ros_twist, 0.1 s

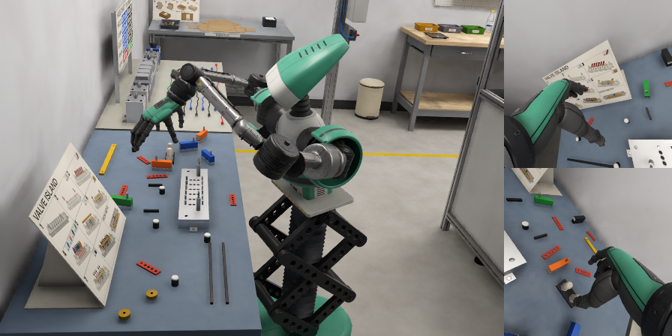R 390 -408 154, 0 1 -100, 100 9 1, 54, tips 15 0 124, 15 93 125, 6 43 74, -10 40 66, -21 39 60. L 569 54 302, 0 0 -100, -100 0 0, 96, tips 15 12 123, 21 -106 124, 4 -106 125, -13 -107 122, -28 -104 102. Base. Camera 925 1389 897, -40 -80 -44, -91 42 7

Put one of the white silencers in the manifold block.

right_twist: {linear: {x: 0.001, y: 0.001, z: -0.106}, angular: {x: 0.00, y: 0.00, z: 0.00}}
right_gripper: {position: 0.037}
right_thumb: {thumb_x: 0.000, thumb_y: 0.038, thumb_z: 0.001}
right_index: {index_x: 0.000, index_y: -0.044, index_z: 0.001}
right_middle: {middle_x: 0.000, middle_y: 0.000, middle_z: 0.000}
right_ring: {ring_x: 0.000, ring_y: 0.000, ring_z: 0.000}
right_little: {little_x: 0.000, little_y: 0.000, little_z: 0.000}
left_twist: {linear: {x: 0.000, y: 0.000, z: 0.000}, angular: {x: 0.00, y: 0.00, z: 0.00}}
left_gripper: {position: 0.096}
left_thumb: {thumb_x: 0.000, thumb_y: 0.000, thumb_z: 0.000}
left_index: {index_x: 0.000, index_y: 0.000, index_z: 0.000}
left_middle: {middle_x: 0.000, middle_y: 0.000, middle_z: 0.000}
left_ring: {ring_x: 0.000, ring_y: 0.000, ring_z: 0.000}
left_little: {little_x: 0.000, little_y: 0.000, little_z: 0.000}
cmd_vel: {linear: {x: 0.000, y: 0.000}, angular: {z: 0.00}}
